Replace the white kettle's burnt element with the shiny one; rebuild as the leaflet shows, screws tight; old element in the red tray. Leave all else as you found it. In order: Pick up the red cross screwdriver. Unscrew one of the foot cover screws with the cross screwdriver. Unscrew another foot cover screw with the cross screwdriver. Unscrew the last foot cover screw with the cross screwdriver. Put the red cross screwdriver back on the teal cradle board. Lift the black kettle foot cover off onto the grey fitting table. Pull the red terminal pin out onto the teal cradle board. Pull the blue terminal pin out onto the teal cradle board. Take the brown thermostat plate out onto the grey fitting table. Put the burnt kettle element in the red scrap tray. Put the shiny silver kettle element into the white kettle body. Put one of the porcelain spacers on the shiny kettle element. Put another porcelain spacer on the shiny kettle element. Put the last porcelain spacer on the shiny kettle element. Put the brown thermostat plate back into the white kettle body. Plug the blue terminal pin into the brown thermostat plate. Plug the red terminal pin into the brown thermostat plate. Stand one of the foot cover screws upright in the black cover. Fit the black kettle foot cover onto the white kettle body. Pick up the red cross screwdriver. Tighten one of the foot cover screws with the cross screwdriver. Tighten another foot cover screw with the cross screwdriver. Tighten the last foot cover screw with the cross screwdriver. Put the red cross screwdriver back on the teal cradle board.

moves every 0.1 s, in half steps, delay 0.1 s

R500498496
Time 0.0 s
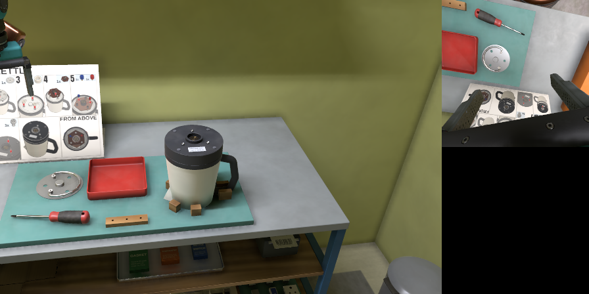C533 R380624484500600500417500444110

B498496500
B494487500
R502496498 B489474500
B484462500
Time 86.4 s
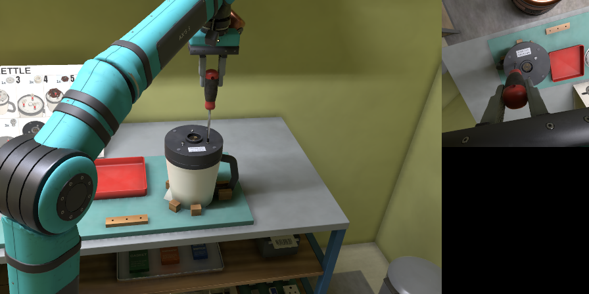C533 R504608486501600500407500464031

R502500498500364500500
R502500498500364500500
R500500498500364500500
R500500500500364500500
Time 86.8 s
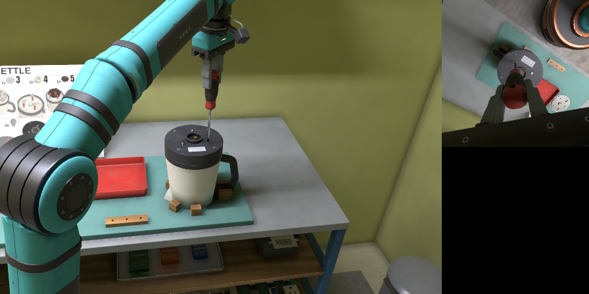C533 R504608486501600500453500412031

R500500500500362500500
R500498500500370502500
R500490500500408502500
R498482498500460500500
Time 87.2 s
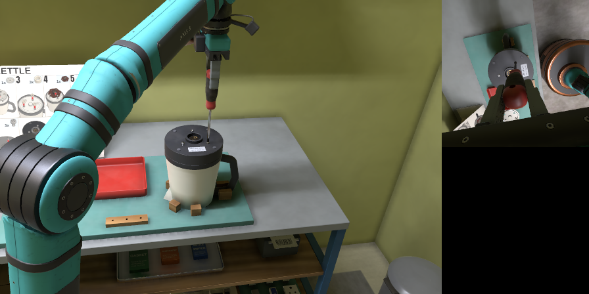C533 R504608486500600500535500406031

R498482496500530500500
R499488494500586500500
R501494494500620500500
R500498496502632500500
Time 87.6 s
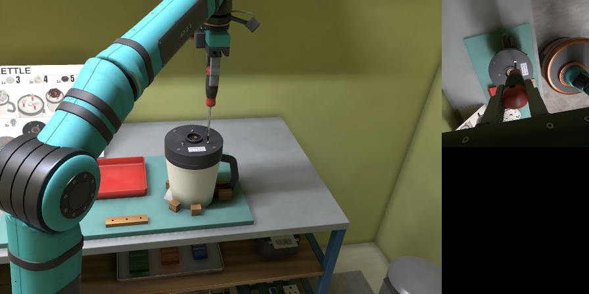C533 R504606486500600500510500401031

R498496496502634500500
R496496496502634500500
R496496496500634500500
R498498496500636500500
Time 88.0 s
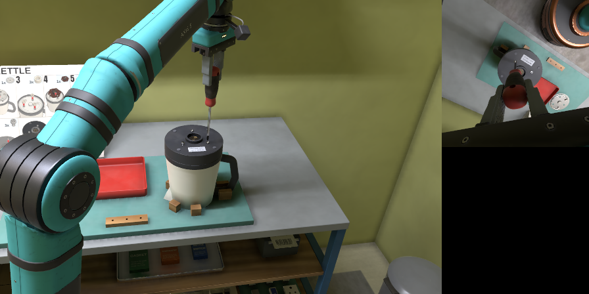C533 R504606486500600500436500423031

R498498496500636500500
R498496496502636498500
R496496496500634498500
R496496496500634498500
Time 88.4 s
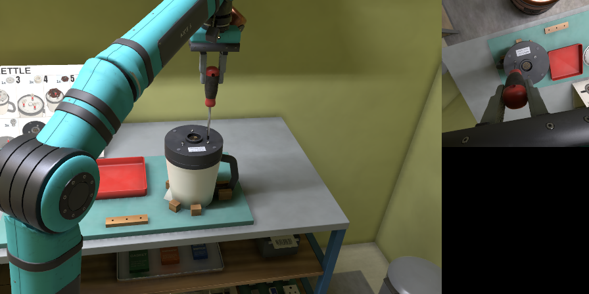C533 R504606486500600500400500495031

R496496498500636500500
R498496498500636500500
R498496498500636500500
R498498498500636500500
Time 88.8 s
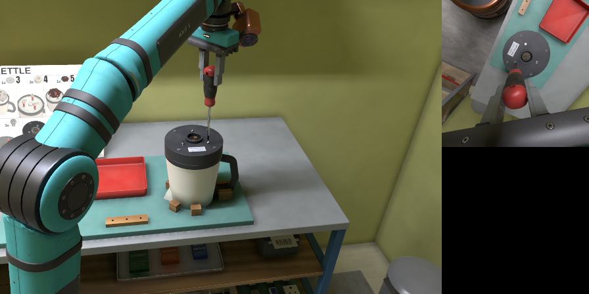C533 R503606486500600500427500569031

R498498500500636500500
R498496500500636500500
R500496500500634500500
R500496498500634500500
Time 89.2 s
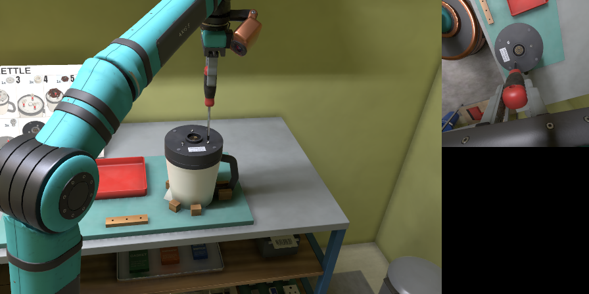C533 R503606486500600500511500599031

R500498498500636500500
R500498498500636500500
R502498498500636502500
R502498498500632502500
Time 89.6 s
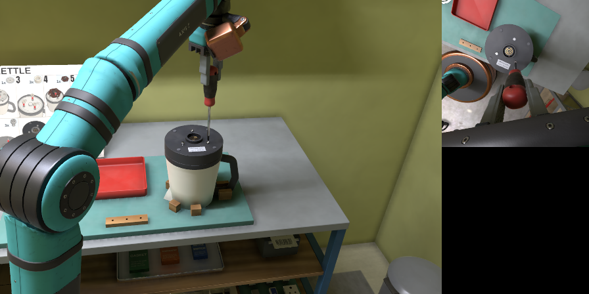C533 R503606486500600500580500561031

R502504496500600500500
R500512496500552500500
R498512496502484500500
R498506498502424500500
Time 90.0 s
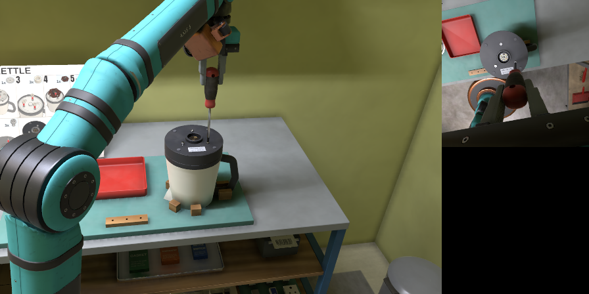C533 R504608486500600500597500526031

R496502496500384500500
R496500498500368500500
R498500496500364500500
R498500496500364500500
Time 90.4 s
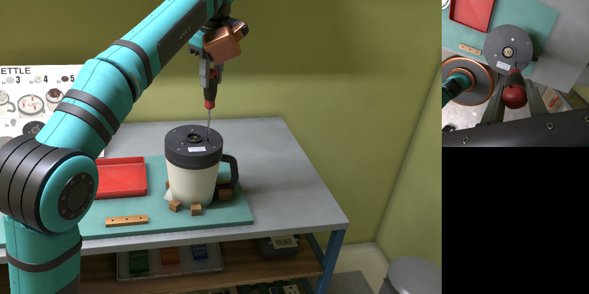C533 R503608486500600500563500577031

R498500496500364500500
R498500496500364500500
R499500494500364500500
R499500494500362500500
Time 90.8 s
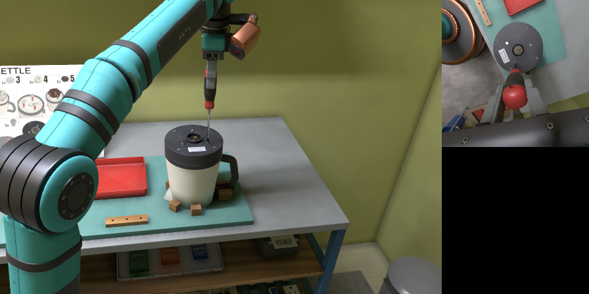C533 R503608486500600500488500599031

R501500494500362500500
R500500496500362500500
R500500496500364500500
R500500496500364500500
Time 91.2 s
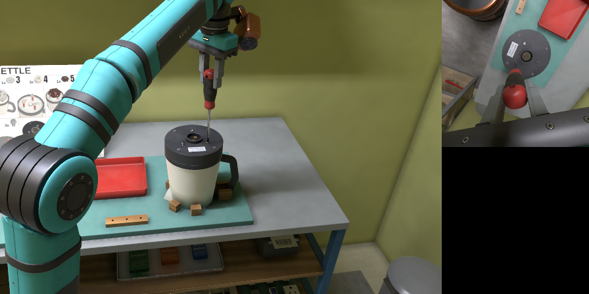C533 R503608486500600500413500550031

R500500496500364500500
R502500496500362502500
R502500496500362502500
R502500496500362502500
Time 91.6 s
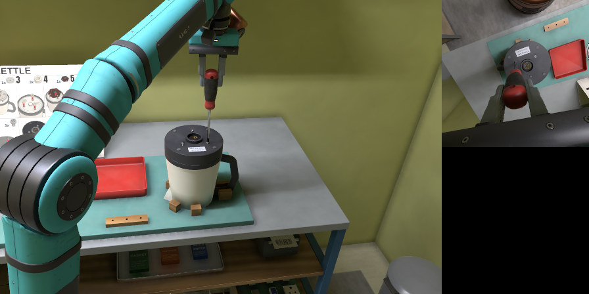C533 R504608486500600500402500481031

R500500498500364500500
R500500498500364500500
R500500498500364500500
R502500498500362502500
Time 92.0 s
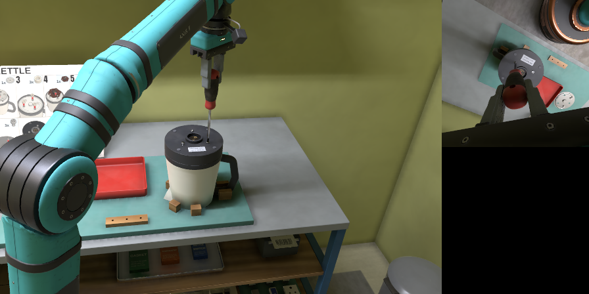C533 R504608486501600500455500411031

R500500500500362502500
R500500500500364500500
R498500500500392500500
R498500498500436500500
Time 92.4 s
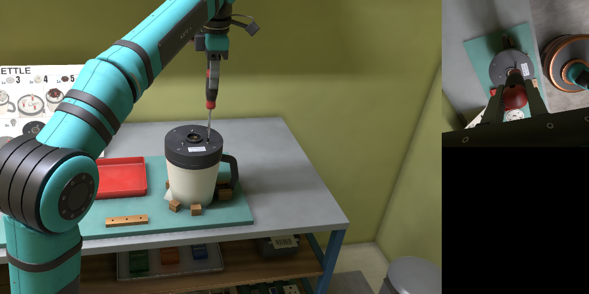C533 R504608486500600500531500405031

R500500498500472500500
hold
hold
hold
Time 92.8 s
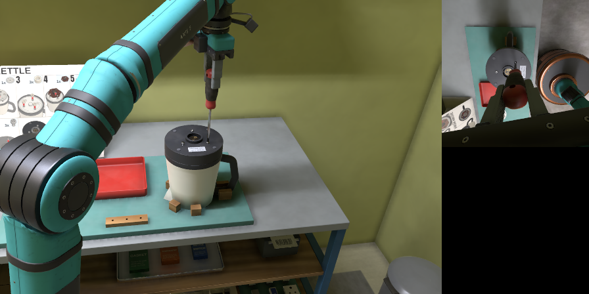C533 R504608486500600500542500409031

R498490498
R498482498500508500500
R498482496500546500500
R501488494500590500500
R501494494500620500500
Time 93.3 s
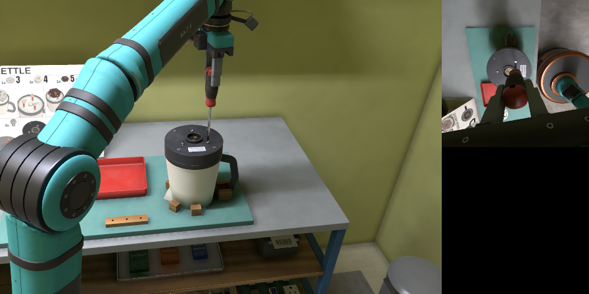C533 R504606486500600500528500404031

R499498494502632500500
R498498496502634500500
R499496494502636500500
R498496496502636500500
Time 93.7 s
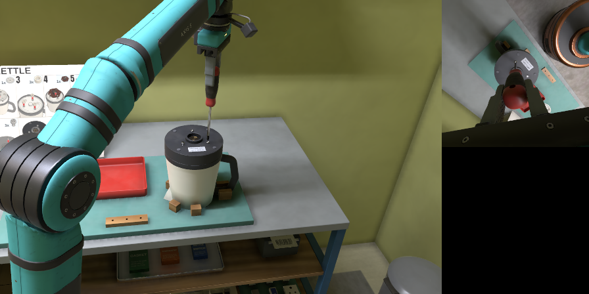C533 R504606486500600500462500408031

R496496496500636500500
R496496496500634500500
R496496496500634500500
R498498498500634498500
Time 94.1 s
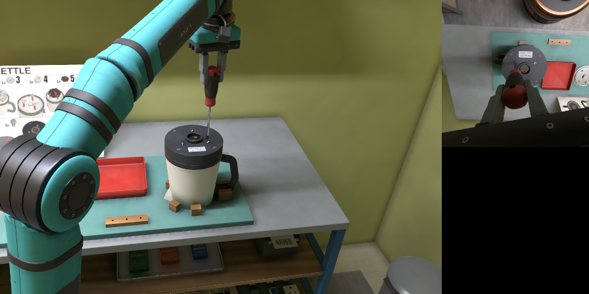C533 R504606486500600500403500474031

R498498498500636498500
R498498498500636500500
R496496498500636500500
R498496498500636500500
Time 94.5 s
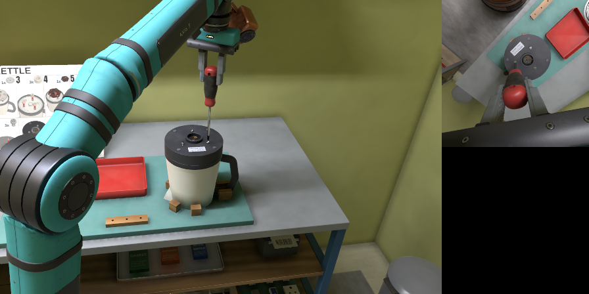C533 R504606486500600500410500544031

R498496498500636500500
R498496498500636500500
R498496498500636500500
R498496500500636500500
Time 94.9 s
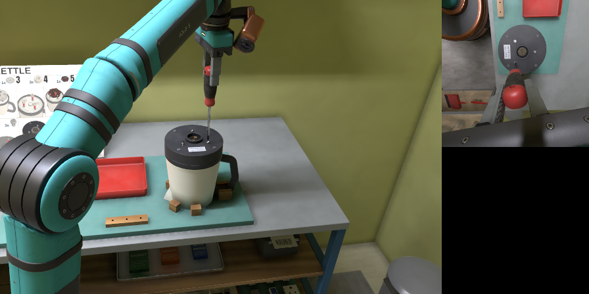C533 R503606486500600500470500596031

R500498500500636500500
R502498498500634500500
R502498498500634500500
R500496498500636502500
